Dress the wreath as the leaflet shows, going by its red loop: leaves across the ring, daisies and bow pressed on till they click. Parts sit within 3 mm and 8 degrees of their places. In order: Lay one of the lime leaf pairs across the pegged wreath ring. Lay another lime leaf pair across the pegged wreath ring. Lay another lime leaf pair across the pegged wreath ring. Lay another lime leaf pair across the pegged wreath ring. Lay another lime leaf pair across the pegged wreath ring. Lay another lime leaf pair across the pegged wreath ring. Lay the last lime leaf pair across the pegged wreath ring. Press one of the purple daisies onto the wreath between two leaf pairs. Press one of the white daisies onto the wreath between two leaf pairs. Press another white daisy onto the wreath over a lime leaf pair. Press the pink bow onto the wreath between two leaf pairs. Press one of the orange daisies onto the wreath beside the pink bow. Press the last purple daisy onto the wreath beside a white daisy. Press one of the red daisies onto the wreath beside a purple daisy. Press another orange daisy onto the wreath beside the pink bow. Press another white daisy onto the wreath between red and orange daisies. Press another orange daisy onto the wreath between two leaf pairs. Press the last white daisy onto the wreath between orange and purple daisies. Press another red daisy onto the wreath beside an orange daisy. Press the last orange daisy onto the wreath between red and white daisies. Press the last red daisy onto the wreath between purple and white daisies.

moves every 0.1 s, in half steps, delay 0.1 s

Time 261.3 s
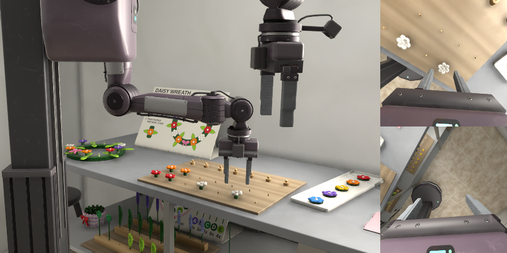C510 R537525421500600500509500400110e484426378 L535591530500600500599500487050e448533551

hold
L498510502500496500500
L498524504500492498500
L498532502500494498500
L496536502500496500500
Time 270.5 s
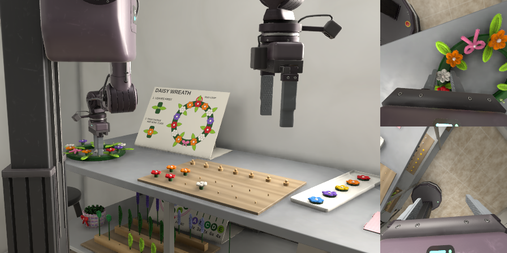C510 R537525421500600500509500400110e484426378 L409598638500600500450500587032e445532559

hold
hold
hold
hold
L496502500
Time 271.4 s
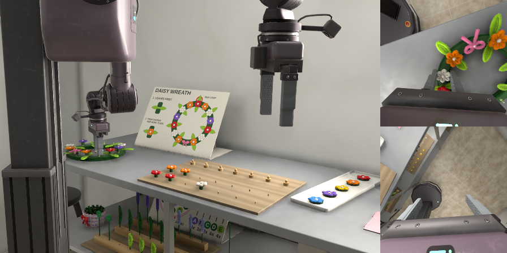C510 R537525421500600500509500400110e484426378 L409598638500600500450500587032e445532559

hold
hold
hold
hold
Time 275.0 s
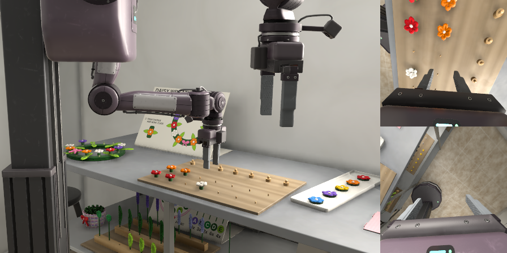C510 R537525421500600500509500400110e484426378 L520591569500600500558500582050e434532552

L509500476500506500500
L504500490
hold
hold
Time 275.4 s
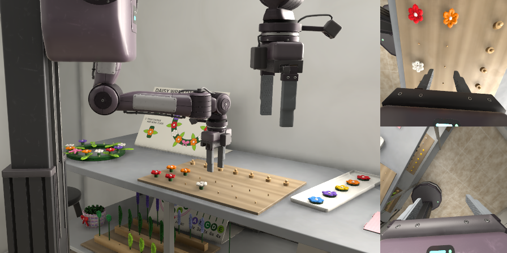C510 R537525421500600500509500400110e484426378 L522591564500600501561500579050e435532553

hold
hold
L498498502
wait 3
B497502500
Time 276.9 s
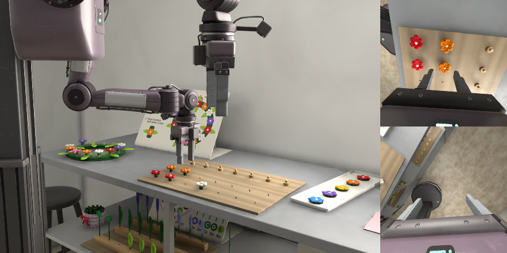C510 R508525444500600500509500400110e456426401 L492591588500600500561500579050e406532575

B472526500
B482518500
B492508500
hold
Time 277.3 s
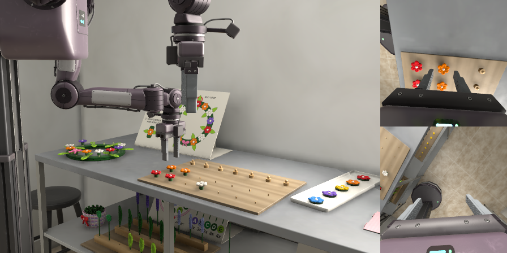C510 R499525452500600500509500400110e447426409 L483591596501600500561500579050e397532582

hold
hold
hold
hold
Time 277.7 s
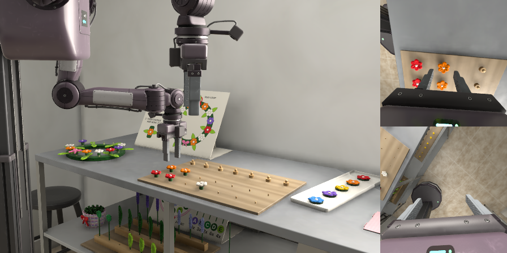C510 R501526450500600500509500400110e447426408 L484591594500600500561500579050e398532582

hold
hold
hold
hold
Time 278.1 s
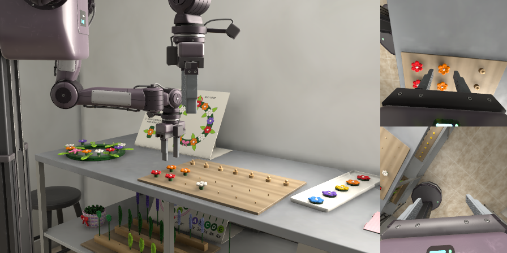C510 R500525451500600500509500400110e447426408 L483591595500600500561500579050e397532582

hold
hold
hold
hold
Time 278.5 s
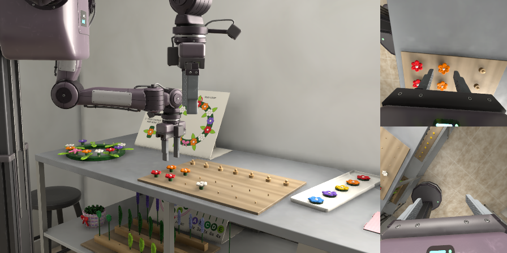C510 R500525451500600500509500400110e447426408 L483591595500600500561500579050e397532582

hold
L500512500500504500500
L500524500500508500500
L498532500500506500500
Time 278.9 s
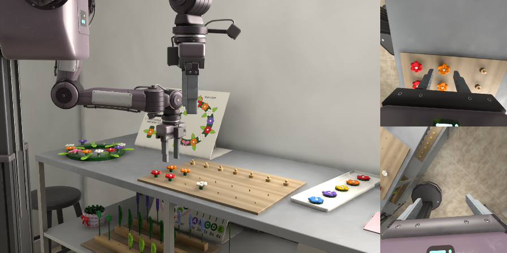C510 R500525451500600500509500400110e447426408 L484593595500600500563500578050e398532580

L498536500500504500500
L498530502
L498522502
L498514502
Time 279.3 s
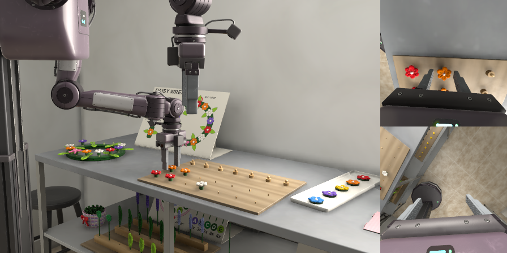C510 R500525451500600500509500400110e447426408 L484600594500600500565500576050e399532577

L498508500
hold
hold
L498498502500500500479
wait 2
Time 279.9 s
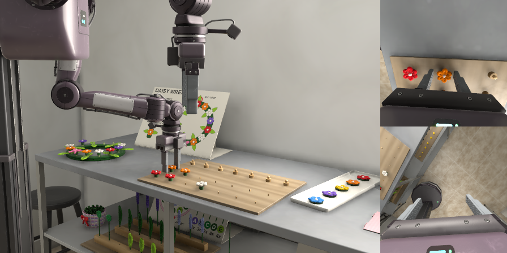C510 R500525451500600500509500400110e447426408 L484601594500600500565500576050e399532575

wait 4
L498500502500500500492
hold
hold
L498488502500500498504
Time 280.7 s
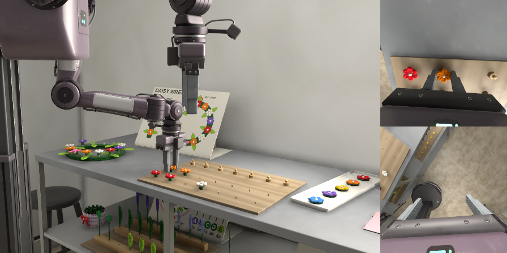C510 R500525451500600500509500400110e447426408 L484601594500600500565500576034e399532575

L498474502
L498464504
L498460512
L495466530498498502500
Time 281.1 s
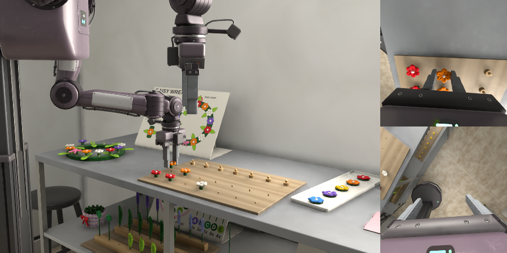C510 R500525451500600500509500400110e447426408 L484595595501600501565499576034e398532580

L492476550
L486488574500498500500
L477496593500498500500
L467500601500496500500
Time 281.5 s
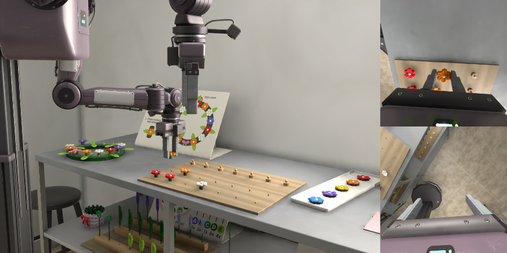C510 R500525451500600500509500400110e447426408 L482591605500600500563500577034e398532581

L457500599
L449500594
L443500588500496500500
L435500584
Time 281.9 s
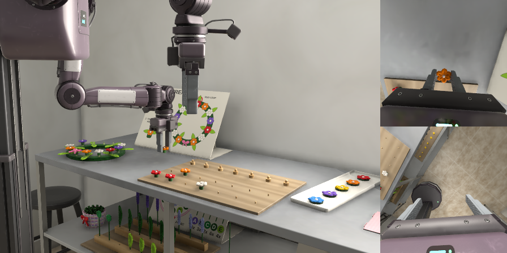C510 R500525451500600500509500400110e447426408 L472591629500600500562500579034e401532578

L430500580502498500500
L424498576502498500500
L420498572500496500500
L418500568500496500500
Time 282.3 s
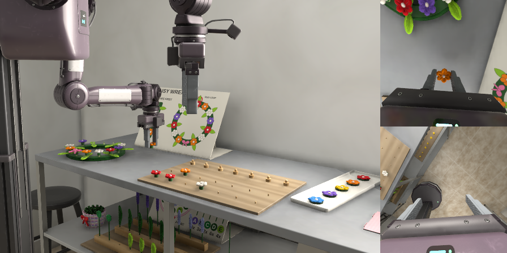C510 R500525451500600500509500400110e447426408 L457591647500600500560500580034e402532577

L416500565502496500500
L414498565
L412500561500498502500
L412500561500496502500
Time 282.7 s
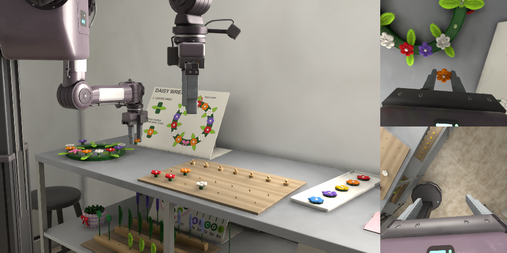C510 R500525451500600500509500400110e447426408 L438591661500600500558500582034e405533579

L412500561500496500500
L412498563
L414498561502496500500
L424498560
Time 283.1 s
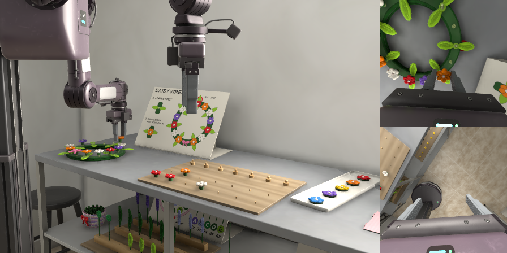C510 R500525451500600500509500400110e447426408 L419591675500600500556500583034e408532588

L432500556500498500500
L442500548500498502500
L455498541
L465498533502498500500
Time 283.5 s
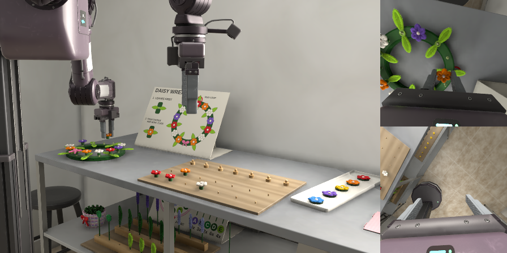C510 R500525451500600500509500400110e447426408 L406591687500600500554500584034e407531598

L475498525
L484498516
L490498508
L494498504
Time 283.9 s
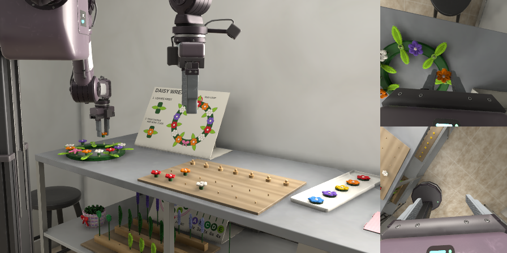C510 R500525451500600500509500400110e447426408 L401591692500600500554500584034e407530602

hold
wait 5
L498500496
hold
hold
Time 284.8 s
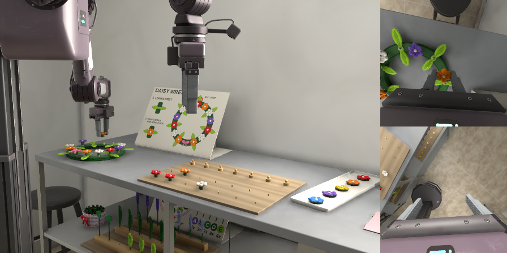C510 R500525451500600500509500400110e447426408 L401591692500600500554500584034e407530602

hold
L504504498498504500500
L506510494498508500500
L506516494500508500500
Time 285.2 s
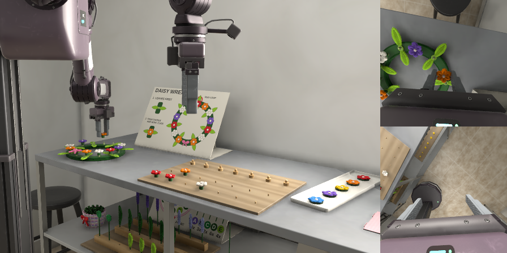C510 R500525451500600500509500400110e447426408 L402592691500600499556501583034e407530602

L504518494502506500500
L500514496
L498510498500502500500
L498510500
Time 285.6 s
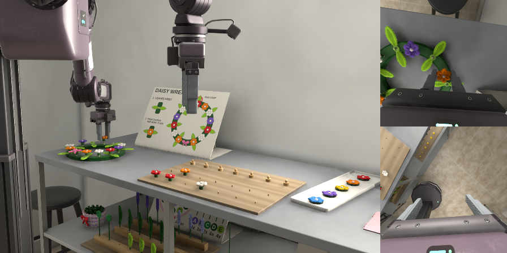C510 R500525451500600500509500400110e447426408 L403596690500600500558500581034e408530601

L498512500
L498512500
L498512500
hold
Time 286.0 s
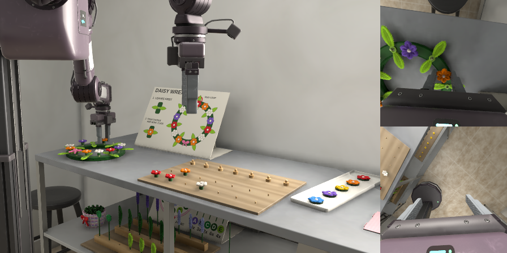C510 R500525451500600500509500400110e447426408 L403598691500600500559501581034e408530602

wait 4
L500500500
L500494500
L498492500
L498494500
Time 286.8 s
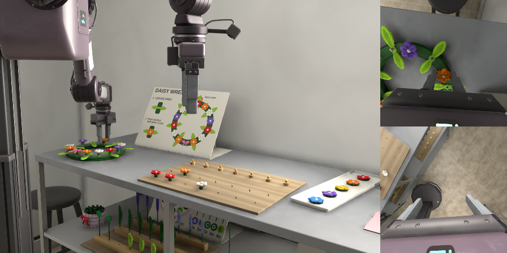C510 R500525451500600500509500400110e447426408 L403598691499600500559501581034e408530602

hold
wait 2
L498502500
L498504500
L498504498
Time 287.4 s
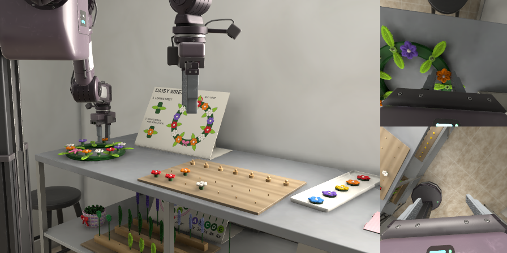C510 R500525451500600500509500400110e447426408 L403598691499600499559501581034e408530602

L498504498502500498514
L500502498502500498510
hold
hold
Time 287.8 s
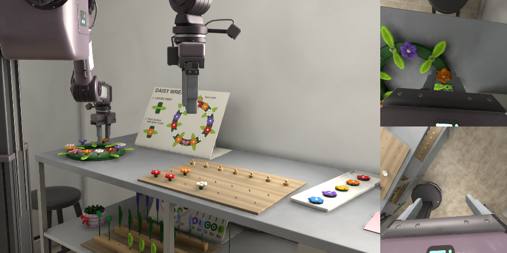C510 R500525451500600500509500400110e447426408 L403598690499600499559501581041e408530602

L498498500
L498482500
L500468500
L502466498
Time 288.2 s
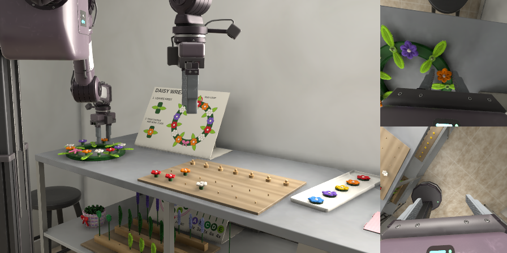C510 R500525451500600500509500400110e447426408 L403596691500600500559500581044e408530601

L506472494500504500506
L524482487500510500500
L543492479500516500500
L565496464500524500500
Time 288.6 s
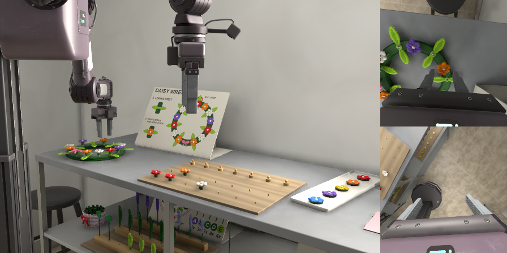C510 R500525451500600500509500400110e447426408 L405591689500600500562500579044e407530600

L582498450500532500500
L588500443498536498500
L586500439498536498500
L582498434500536500500
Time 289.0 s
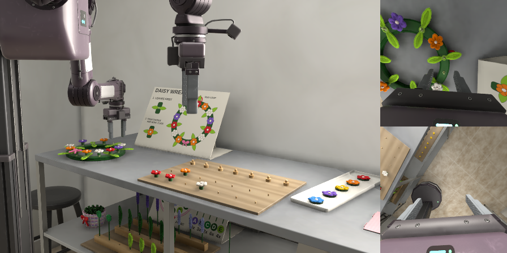C510 R500525451500600500509500400110e447426408 L425591678500600500580500560050e408532588

L576500430500536500500
L574500426500536498500
L572500424500536498500
L568500422498536498500
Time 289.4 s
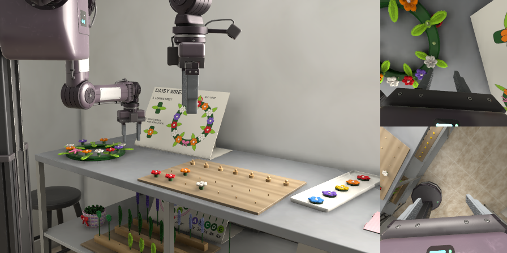C510 R500525451500600500509500400110e447426408 L442591662500600501593500536050e404533578

L565500418498536500500
L563500416500536500500
L559500414500536498500
L555498414498536498500
